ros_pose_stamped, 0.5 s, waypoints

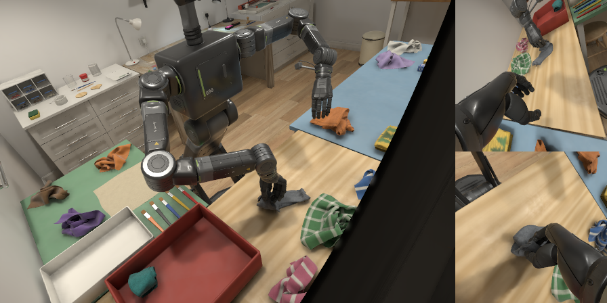R 405 -130 857, 8 -39 -92, -18 90 -40, 2, tips 18 42 122, 21 60 126, 4 58 124, -12 54 122, -28 57 109. L 341 279 977, 4 -6 -100, -47 88 -7, 44, tips 15 -17 124, 21 -77 126, 4 -77 125, -13 -77 122, -27 -79 110. Base. Camera 843 -561 1619, -63 44 -64, 68 72 -17
right_pose: {position: {x: 0.4049, y: -0.1296, z: 0.8570}, orientation: {x: -0.096, y: 0.974, z: -0.202, w: 0.021}}
right_gripper: {position: 0.0018}
right_thumb: {thumb_x: 0.0184, thumb_y: 0.0423, thumb_z: 0.1223}
right_index: {index_x: 0.0210, index_y: 0.0602, index_z: 0.1257}
right_middle: {middle_x: 0.0040, middle_y: 0.0580, middle_z: 0.1241}
right_ring: {ring_x: -0.0123, ring_y: 0.0539, ring_z: 0.1217}
right_little: {little_x: -0.0280, little_y: 0.0566, little_z: 0.1094}
left_pose: {position: {x: 0.3406, y: 0.2792, z: 0.9773}, orientation: {x: -0.242, y: 0.970, z: -0.035, w: 0.010}}
left_gripper: {position: 0.0445}
left_thumb: {thumb_x: 0.0149, thumb_y: -0.0171, thumb_z: 0.1243}
left_index: {index_x: 0.0210, index_y: -0.0765, index_z: 0.1255}
left_middle: {middle_x: 0.0042, middle_y: -0.0767, middle_z: 0.1252}
left_ring: {ring_x: -0.0128, ring_y: -0.0769, ring_z: 0.1216}
left_little: {little_x: -0.0275, little_y: -0.0792, little_z: 0.1096}
base: {forward: 0.0000, left: 0.0000, turn_left: 0.000}

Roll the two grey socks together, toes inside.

right_pose: {position: {x: 0.4030, y: -0.1212, z: 0.8700}, orientation: {x: -0.009, y: 0.961, z: -0.275, w: 0.000}}
right_gripper: {position: 0.0000}
right_thumb: {thumb_x: 0.0174, thumb_y: 0.0553, thumb_z: 0.1169}
right_index: {index_x: 0.0204, index_y: 0.0485, index_z: 0.1216}
right_middle: {middle_x: 0.0045, middle_y: 0.0555, middle_z: 0.1233}
right_ring: {ring_x: -0.0124, ring_y: 0.0547, ring_z: 0.1217}
right_little: {little_x: -0.0280, little_y: 0.0565, little_z: 0.1094}
left_pose: {position: {x: 0.3407, y: 0.2794, z: 0.9772}, orientation: {x: -0.242, y: 0.970, z: -0.035, w: 0.010}}
left_gripper: {position: 0.0447}
left_thumb: {thumb_x: 0.0150, thumb_y: -0.0170, thumb_z: 0.1243}
left_index: {index_x: 0.0209, index_y: -0.0767, index_z: 0.1255}
left_middle: {middle_x: 0.0042, middle_y: -0.0768, middle_z: 0.1251}
left_ring: {ring_x: -0.0127, ring_y: -0.0767, ring_z: 0.1216}
left_little: {little_x: -0.0275, little_y: -0.0794, little_z: 0.1096}
base: {forward: -0.0001, left: 0.0000, turn_left: 0.000}
